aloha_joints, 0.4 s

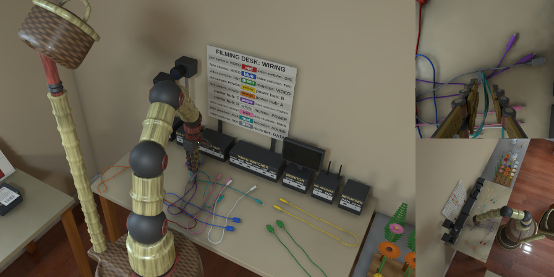R joints -19 19 36 85 0 40 -71, 582 187 958, 0 0 -100, 100 0 0, 23. Torso joints 294. Base. Camera -595 -626 2271, 66 41 -63, 52 -85 -1
[-0.326, 0.337, 0.622, 1.489, -0.001, 0.690, -1.245, 0.18, 0.294, 0.000, 0.000, 0.000]

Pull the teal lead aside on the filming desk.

[-0.326, 0.356, 0.632, 1.483, 0.000, 0.665, -1.245, 0.18, 0.294, 0.000, 0.000, 0.000]
